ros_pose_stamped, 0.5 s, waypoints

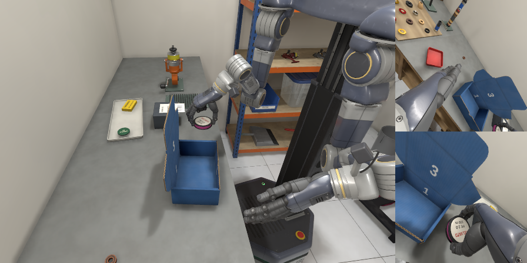R 401 -83 128, 0 0 -100, 96 -29 0, 61, tips 15 9 124, 24 85 125, 6 85 125, -10 42 56, -22 42 51. L 384 287 216, 32 -91 -25, -78 -40 48, 29, tips 55 -104 74, 27 -143 97, 4 -153 102, -18 -144 97, -40 -123 85. Base. Camera 649 563 616, -26 -75 -61, -95 32 1
right_pose: {position: {x: 0.4013, y: -0.0830, z: 0.1279}, orientation: {x: 0.804, y: 0.595, z: 0.000, w: 0.003}}
right_gripper: {position: 0.0614}
right_thumb: {thumb_x: 0.0154, thumb_y: 0.0086, thumb_z: 0.1241}
right_index: {index_x: 0.0238, index_y: 0.0854, index_z: 0.1254}
right_middle: {middle_x: 0.0065, middle_y: 0.0848, middle_z: 0.1251}
right_ring: {ring_x: -0.0100, ring_y: 0.0423, ring_z: 0.0561}
right_little: {little_x: -0.0220, little_y: 0.0421, little_z: 0.0506}
left_pose: {position: {x: 0.3841, y: 0.2867, z: 0.2156}, orientation: {x: 0.742, y: -0.276, z: 0.390, w: 0.471}}
left_gripper: {position: 0.0292}
left_thumb: {thumb_x: 0.0551, thumb_y: -0.1039, thumb_z: 0.0741}
left_index: {index_x: 0.0265, index_y: -0.1430, index_z: 0.0973}
left_middle: {middle_x: 0.0039, middle_y: -0.1531, middle_z: 0.1016}
left_ring: {ring_x: -0.0179, ring_y: -0.1444, ring_z: 0.0973}
left_little: {little_x: -0.0395, little_y: -0.1227, little_z: 0.0850}
base: {forward: 0.0000, left: 0.0000, turn_left: 0.000}

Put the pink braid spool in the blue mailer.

right_pose: {position: {x: 0.4724, y: 0.0928, z: 0.1224}, orientation: {x: 0.782, y: 0.623, z: 0.001, w: 0.001}}
right_gripper: {position: 0.0470}
right_thumb: {thumb_x: 0.0158, thumb_y: 0.0207, thumb_z: 0.1233}
right_index: {index_x: 0.0232, index_y: 0.0783, index_z: 0.1254}
right_middle: {middle_x: 0.0063, middle_y: 0.0779, middle_z: 0.1242}
right_ring: {ring_x: -0.0105, ring_y: 0.0417, ring_z: 0.0568}
right_little: {little_x: -0.0216, little_y: 0.0422, little_z: 0.0505}
left_pose: {position: {x: 0.3842, y: 0.2872, z: 0.2154}, orientation: {x: 0.742, y: -0.276, z: 0.390, w: 0.471}}
left_gripper: {position: 0.0291}
left_thumb: {thumb_x: 0.0552, thumb_y: -0.1038, thumb_z: 0.0741}
left_index: {index_x: 0.0266, index_y: -0.1431, index_z: 0.0972}
left_middle: {middle_x: 0.0039, middle_y: -0.1532, middle_z: 0.1015}
left_ring: {ring_x: -0.0180, ring_y: -0.1444, ring_z: 0.0972}
